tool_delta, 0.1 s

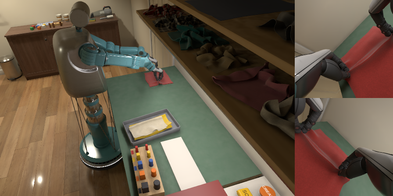R 38 992 1581, 0 100 0, 96 0 28, 0, tips 14 38 125, 20 53 126, 5 51 126. L 2 991 1758, 1 100 0, -98 1 -21, 0, tips 15 -37 125, 20 -52 126, 4 -52 126. Base. Camera 1033, -4 60 80, 100 6 0

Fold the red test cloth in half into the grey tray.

R499499486500500500500t505531486i499480491m500490495 L500501486500500500499t503469487i499519491m501509495 B500500500
